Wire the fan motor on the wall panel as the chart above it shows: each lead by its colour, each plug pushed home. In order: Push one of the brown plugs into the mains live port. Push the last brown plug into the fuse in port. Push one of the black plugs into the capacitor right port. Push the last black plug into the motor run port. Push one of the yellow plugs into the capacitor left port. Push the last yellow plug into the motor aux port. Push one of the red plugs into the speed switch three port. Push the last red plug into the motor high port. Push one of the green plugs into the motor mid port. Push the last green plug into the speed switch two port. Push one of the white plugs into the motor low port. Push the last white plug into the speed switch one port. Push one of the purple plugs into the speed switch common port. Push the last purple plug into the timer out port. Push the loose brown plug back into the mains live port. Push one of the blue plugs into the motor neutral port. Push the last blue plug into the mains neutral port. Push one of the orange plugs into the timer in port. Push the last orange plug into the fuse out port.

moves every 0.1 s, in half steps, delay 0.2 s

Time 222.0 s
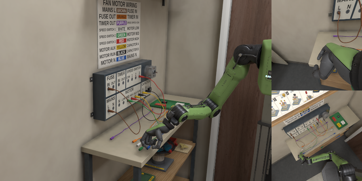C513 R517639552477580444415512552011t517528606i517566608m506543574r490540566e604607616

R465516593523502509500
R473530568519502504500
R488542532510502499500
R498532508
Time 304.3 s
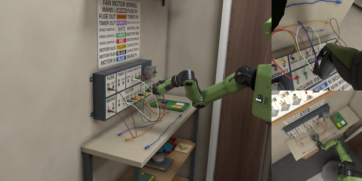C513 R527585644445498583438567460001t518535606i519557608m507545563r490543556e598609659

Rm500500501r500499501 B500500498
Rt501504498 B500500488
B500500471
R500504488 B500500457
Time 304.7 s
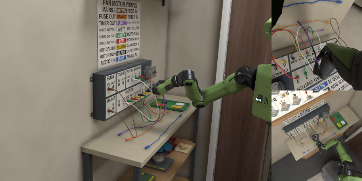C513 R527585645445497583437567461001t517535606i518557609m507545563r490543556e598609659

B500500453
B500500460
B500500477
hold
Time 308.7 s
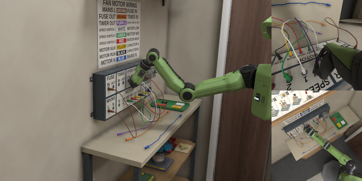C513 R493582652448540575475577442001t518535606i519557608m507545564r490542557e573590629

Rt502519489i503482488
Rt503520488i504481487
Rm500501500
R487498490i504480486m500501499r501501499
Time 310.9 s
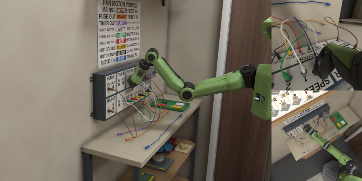C513 R492582653448541575475577441003t519534607i518559609m507545563r490543556e572589629

Ri500502499m500499506r500497506
R495498485t499501499r500497507
R498502487503500499500m500500506r500498506
R499502486t499505499i500495500m499500506r500500505
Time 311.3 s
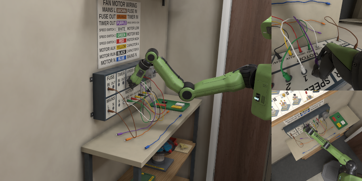C513 R492582653448541575475577441008t518530607i518563608m507544566r490542559e572589629

hold
Rt500504500i501495500
Rt500498500i500495500m500500501
Rt500497500i500497500
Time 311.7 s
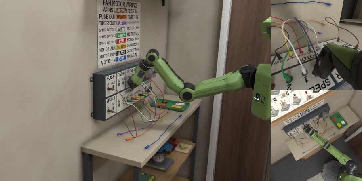C513 R493582653448540575475577442003t517534606i518560608m506544573r490540566e573591630

Rt501505497i501494497m500500499r500500499
Rt502514492i503489492m500500497r500500497
Rt503520489i504483488m500500497
Rt502518490m500500497r500500497
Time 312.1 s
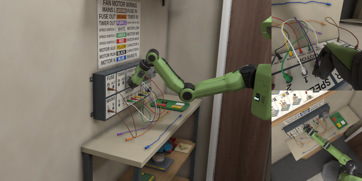C513 R493582653448540575475577442002t517533606i519556608m506544573r490541566e573590630

Rt502519489i499482487m500500497r500500497
R489498487m500500497
R482496491t504520488m500500497r500500497
R478496494500500500500m500500497
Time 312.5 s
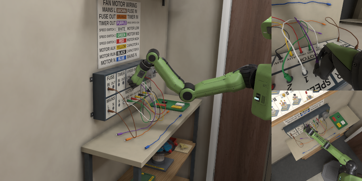C513 R493582653448540575475577442000t517535606i519556608m506544569r490541562e573591630

R474498496m500500497r500501497
R469498500
R468500502m500501498r500501498
R468500502499502502500
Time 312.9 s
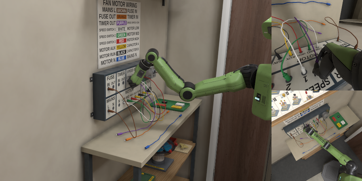C513 R492582653448541575475577441000t520535606i519556608m506544565r490541558e572589629

R477500500m500501498r500501499
R480500498
R485500493503500499500
R488500493
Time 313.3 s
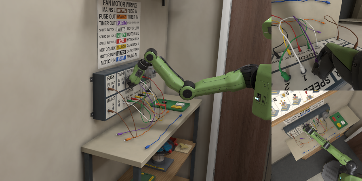C513 R490582654448541575475577441001t521535606i519556608m506545563r490542557e572588629

hold
R488500493
hold
hold
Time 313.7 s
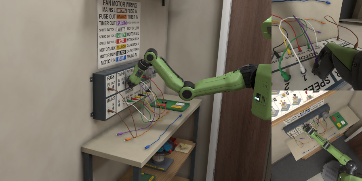C513 R490582654448541575475577441001t521535606i519556608m506545562r490543556e572588629

R493500491
R498500487t500516491i503485491
R498500487t500505497i501495497
Rt500499500i500501500
Rt501497500i500502499
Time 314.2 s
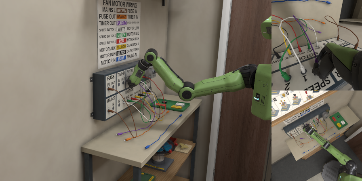C513 R491582654448540575475577441001t520535606i518556608m506545562r490543556e572589629

Rt501496500i500504500
Rt501496501i500504500
Rt500498500i500504500m500499502r500499502
Rt498500500i499503500m500499507r500499505
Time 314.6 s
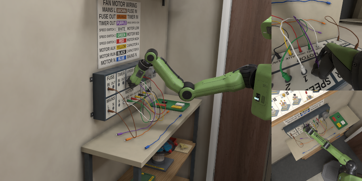C513 R491582654448541575475577441006t521531606i519559608m506545562r490543556e572589629

R495494485t497498500i499504500m500499509r500498506
R505488473500500500500m500499507r500499506
R515480455498498499500m500500505r500499504
R526478448r500500503
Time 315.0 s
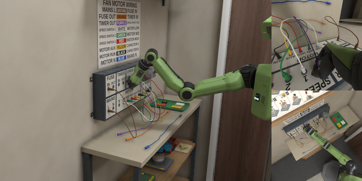C513 R492582653448541575475577441010t519529607i518564608m506543570r490541562e572589629

R533482450499500502500
R534486455499502506500m500500501
R534486460499504513500
R533486461491514523500
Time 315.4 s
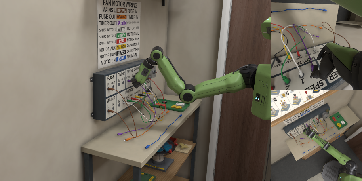C513 R500578645446541574474575439012t518528607i518565608m506543574r490541566e573593627

R533486461480526533500
R534498462469534533500
R536514463461540530500
R533530464455544524500
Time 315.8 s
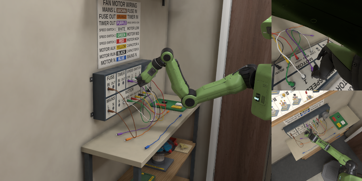C513 R507576641448539576453562437012t518528607i518565608m506543574r490541566e576599627

R528540465454544519500
R521548468453544516500
R519554469454544514500
R516558470454544514500
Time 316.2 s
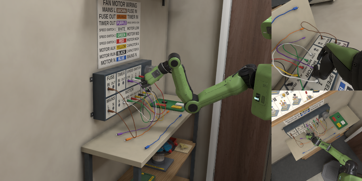C513 R515584637465557574426531441012t518528607i518565608m506543574r490541566e581607629

R513558471454546514500
R511560469453546512500
R511560469453546512500
R511562469455546513500
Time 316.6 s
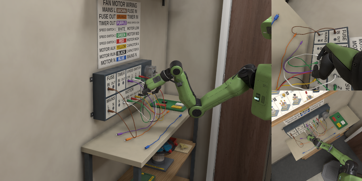C513 R520597634480577560407505463012t518528607i518565608m506543574r490541566e587614632

R512560472458544512500
R509552473464538509500
R507540474473530507500
R502522478484518504500
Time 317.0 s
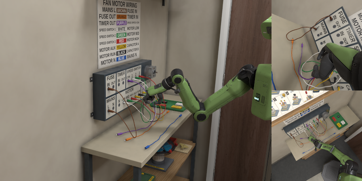C513 R523610631489592537401490496012t518528607i518565608m506543574r490541566e594621635

R500508481
hold
hold
hold
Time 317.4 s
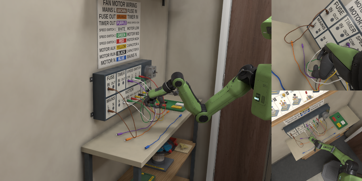C513 R524614629490595529401487508012t518528607i518565608m506543574r490541566e598623636

R497494482e499492497
R497478482e499476497
R496462484e499462497
R499452483e495454497
R499450483e495454497
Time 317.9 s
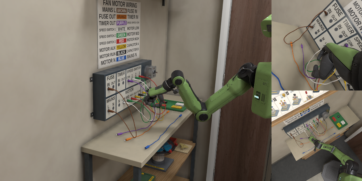C513 R524610629490595529401487508012t518528607i518565608m506543574r490541566e597621636

R497454482e497456498
R496460484e499458497
R497464482e501460498
R497462482e501460498
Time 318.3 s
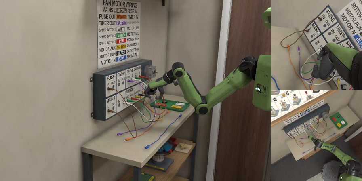C513 R524599629490595529401487508012t518528607i518565608m506543574r490541566e596609636

R497464482e503460499
R497478482e509468501
hold
hold
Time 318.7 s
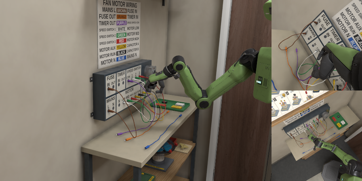C513 R524591629490595529401487508012t518528607i518565608m506543574r490541566e597602636

hold
R497500482
hold
B500500502
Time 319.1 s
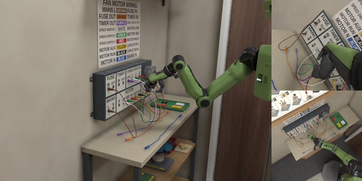C513 R524591629490595529401487508012t518528607i518565608m506543574r490541566e598600636

B500500512
B500500528
B500500544
R496502476 B500500556
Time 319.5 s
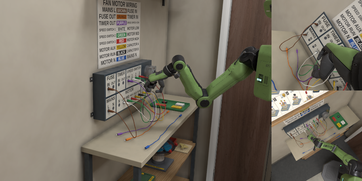C513 R523591626489595528401487506012t518528607i518565608m506543574r490541566e597600635

B500500565
B500500570
B500500570
B500500566
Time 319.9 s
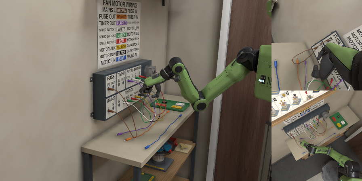C513 R516591598485595526402487488012t518528607i518565608m506543574r490541566e588600621

B500500558
B500500545
B500500530
R505502484 B500500514
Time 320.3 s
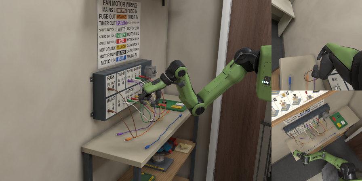C513 R514591567480595523405487470012t518528607i518565608m506543574r490541566e581600603

R504502486
hold
hold
hold
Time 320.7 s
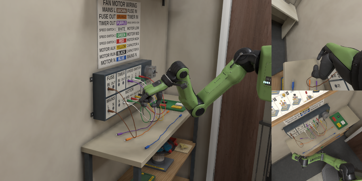C513 R515591561479595522407487467012t518528607i518565608m506543574r490541566e579600597

R497512477492512498500
R490520473481524493500
R482530468470536491500
R475536464462544489500
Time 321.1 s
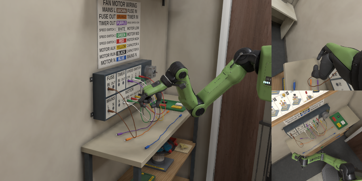C513 R514592561482597519405487472012t518528607i518565608m506543574r490541566e579600597

R472538462460550490500
R473540463459552491500
R474546473460554492500
R473556491464554494500
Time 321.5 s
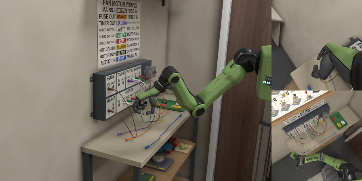C513 R508600556492600495401493508012t518528607i518565608m506543574r490541566e579600595

R472568523473552498500
R471578552485548502500
R472580570493540503500
R474576578500532504500
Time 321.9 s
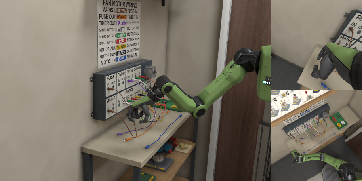C513 R501612560490596475411502546012t518528607i518565608m506543574r490541566e580601598

R478570583503528507500
R480566588504526509500
R474564590500524512500
R469564591498524515500
